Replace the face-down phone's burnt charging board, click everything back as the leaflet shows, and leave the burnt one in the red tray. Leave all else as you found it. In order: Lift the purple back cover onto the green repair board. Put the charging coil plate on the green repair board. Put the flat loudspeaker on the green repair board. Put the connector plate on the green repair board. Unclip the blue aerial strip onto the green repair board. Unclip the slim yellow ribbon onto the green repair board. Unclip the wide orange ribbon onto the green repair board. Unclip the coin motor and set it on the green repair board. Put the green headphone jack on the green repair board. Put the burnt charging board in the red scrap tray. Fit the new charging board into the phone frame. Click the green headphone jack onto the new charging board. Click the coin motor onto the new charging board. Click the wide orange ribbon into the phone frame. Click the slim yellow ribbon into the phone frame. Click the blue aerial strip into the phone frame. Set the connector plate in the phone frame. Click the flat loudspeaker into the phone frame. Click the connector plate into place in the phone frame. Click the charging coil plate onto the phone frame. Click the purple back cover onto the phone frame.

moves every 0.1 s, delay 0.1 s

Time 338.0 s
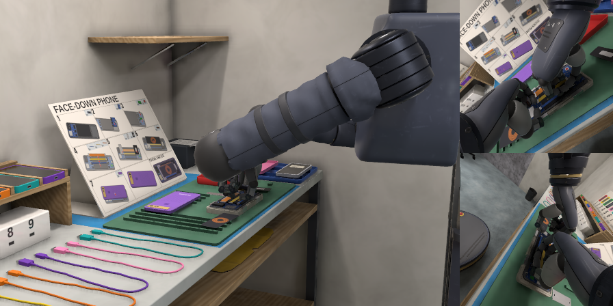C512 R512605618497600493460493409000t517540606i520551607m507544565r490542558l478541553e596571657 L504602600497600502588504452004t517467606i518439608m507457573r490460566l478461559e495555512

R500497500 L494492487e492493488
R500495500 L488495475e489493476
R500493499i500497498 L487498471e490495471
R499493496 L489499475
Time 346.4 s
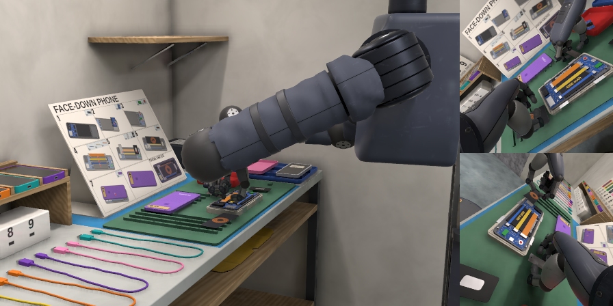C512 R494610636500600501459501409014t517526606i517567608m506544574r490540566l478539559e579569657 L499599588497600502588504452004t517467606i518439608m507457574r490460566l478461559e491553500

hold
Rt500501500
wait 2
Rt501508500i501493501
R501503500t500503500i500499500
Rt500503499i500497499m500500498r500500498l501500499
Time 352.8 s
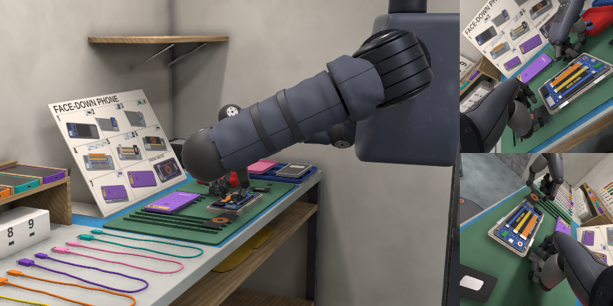C512 R494608636501600501461501408006t518533606i518563607m507544566r491540558l479539553e578569657 L499599588497600502588504452004t517467606i518439608m507457574r490460566l478461559e491553500

R500494500m500501498
Rm500501498r499501499l500501499
hold
hold
Rt500504498i500495498r500501499
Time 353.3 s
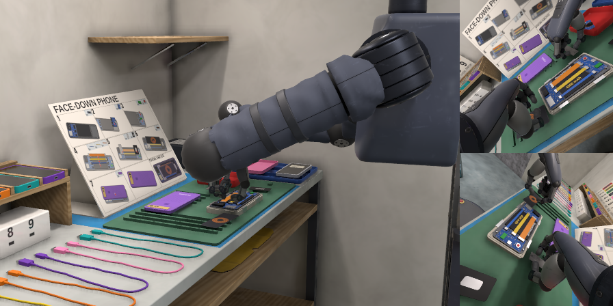C512 R494606636501600501461501408006t518533606i518563608m507545563r490541557l478541551e578568658 L499599588497600502588504452004t517467606i518439608m507457574r490460566l478461559e491553500

hold
hold
R500487500 L500493500
R500475498 L499487497
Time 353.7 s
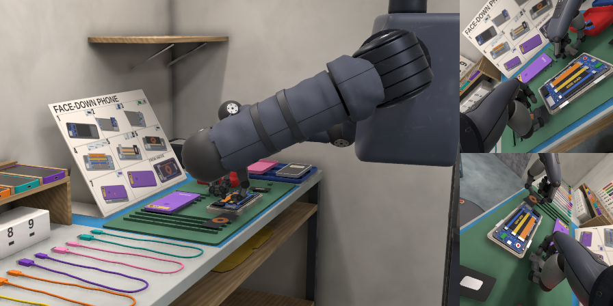C512 R494606636501600501461501408006t518532606i518562608m507545562r490542556l478541551e578567658 L499599588497600502588504452004t517467606i518439608m507457574r490460566l478461559e491552500

R501475492 L493487484
R504483483 L487492471
R506491469500499500500 L486496467e494493464
R509497457500498500500 L488499471e496492469
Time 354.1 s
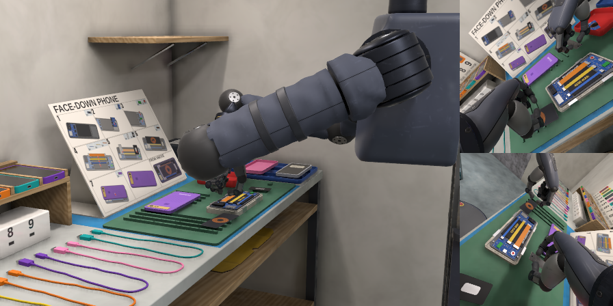C512 R495597632500600501461501408006t518532606i518562608m507545562r490542556l478541551e577566659 L496595582497600502588504452004t517467606i518439608m507457574r490460566l478461559e489551493

R510500452499498500500 L493500483e499496482
R510501453499498500500
R510504457499498500500
R509508461
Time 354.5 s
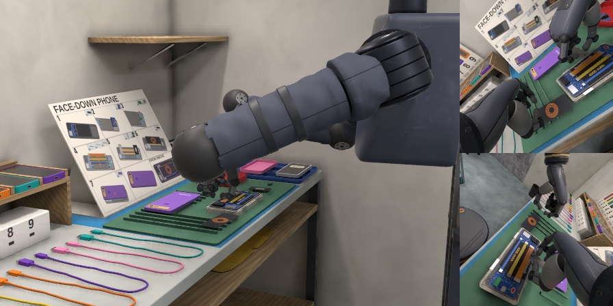C512 R499596613500600501463501407006t518532606i518562608m507545562r490542556l478541551e577570656 L493594574497600502588504452004t517467606i518439608m507457574r490460566l478461559e488549484

R506513470499499501500
R503515481
R502514492
R500510498
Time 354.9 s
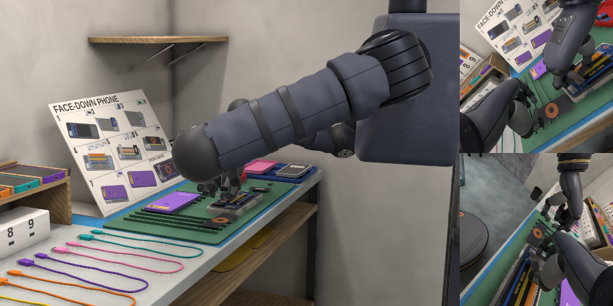C512 R501601600500600500465500406006t518532606i518562608m507545562r490542556l478541551e578575651 L493594574497600502588504452004t517467606i518439608m507457574r490460566l478461559e488549484

R500506500
hold
hold
hold
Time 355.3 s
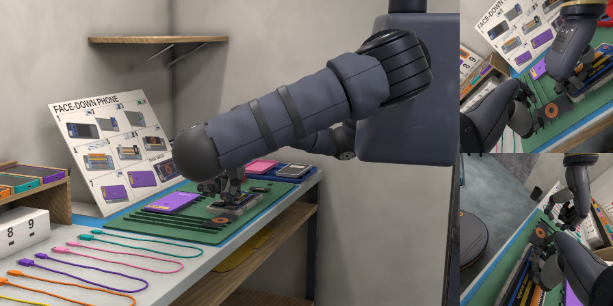C512 R501604600499600499465499406006t518532606i518562608m507545562r490542556l478541551e578575650 L493594574497600502588504452004t517467606i518439608m507457574r490460566l478461559e488549485

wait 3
R501501500
R501501501
R500502501 L500500500
Rt500502500i500498500r500501499l500501500
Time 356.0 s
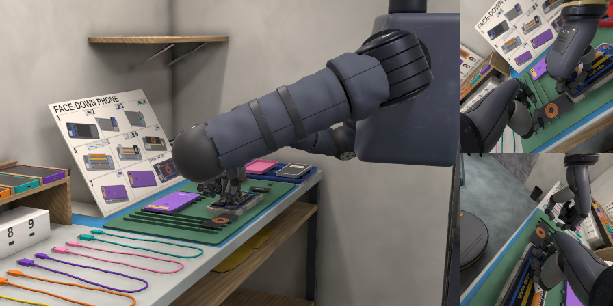C512 R502604600499600500465499406000t518536604i519558606m507545562r490542556l478541551e579575651 L493594574497600502588504452004t517467606i518439608m507457574r490460566l478461559e488549485

Rt500499502i500499502m499499512r500498510l501498509
R500501500t500497502i500501502r500498510l501498508
Rt500501500i500498500m500500507r500499506l500498505
Rt500500501i500499500m500500503r500500502l500500502
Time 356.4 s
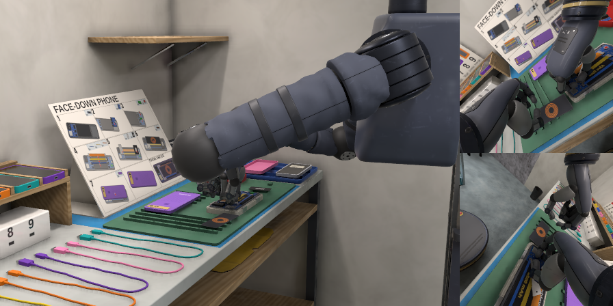C512 R501605600499600499465499406000t518536606i519557608m506543572r490540564l479539558e579576651 L493594574497600502588504452004t517467606i518439608m507457574r490460566l478461559e488549485

Rt500503499i500497498m500500499r500500499l500500499
Rt500500501i500501501
Rm500500501r500500501l500500501
Rm500500502
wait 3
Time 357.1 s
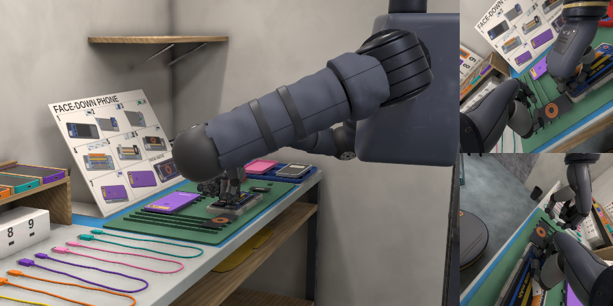C512 R502605600499600500465499406000t518537606i519557608m506543574r490540566l478539560e579576651 L493594574497600502588504452004t517467606i518439608m507457574r490460566l478461559e488549485

Rt499495501i499504500
Rt499488500i499511499
Rt499485501i499510499
Rt499485502i499507500
Rt499490500
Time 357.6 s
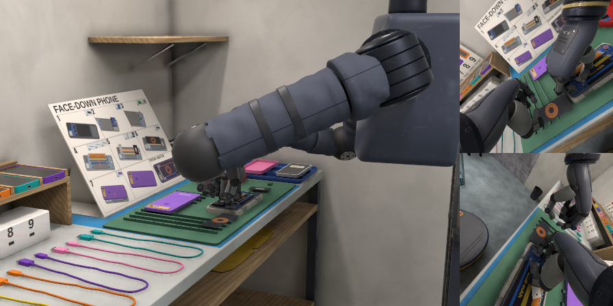C512 R502605600499600500465499406015t517525606i518567607m506543574r490540566l478539560e579576651 L493594574497600502588504452004t517467606i518439608m507457574r490460566l478461559e488549485

Rt500494500
Rt500498499
R501500500t501501499
R501499499t501502500
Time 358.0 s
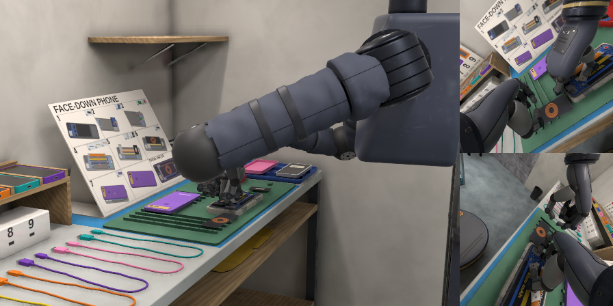C512 R502605600499600500465499406022t516519606i517569608m506543574r490540566l478539560e579576651 L493594574497600502588504452004t517467606i518439608m507457574r490460566l478461559e488549485

R500497499t501503500
R500495500t500505501
R500492500
R500490500
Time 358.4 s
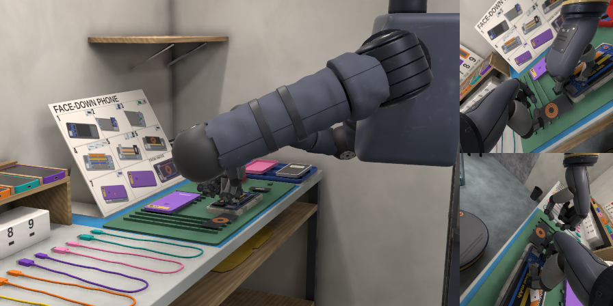C512 R502603600500600500465499406018t517523606i517569608m506543574r490540566l478539560e578575651 L493594574497600502588504452004t517467606i518439608m507457574r490460566l478461559e488549485

R500493500
hold
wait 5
R499500500t500503500i500495500
hold
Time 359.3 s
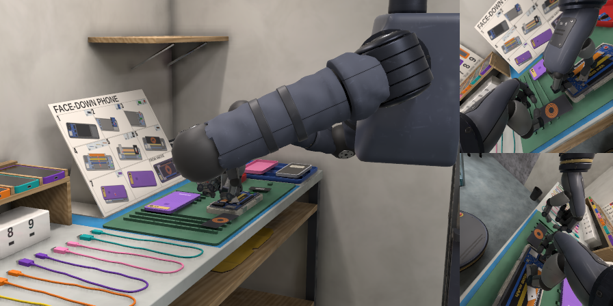C512 R502601600499600499465499406016t517525607i517569608m506543574r490540566l478539560e578575651 L493594574497600502588504452004t517467606i518439608m507457574r490460566l478461559e488549485

R498499501499500500500t500503500i501495500
R497499501498500501500t501503500i501495500
R496500502498500501500i501495500
R496501501498500501500t500503500i500495500
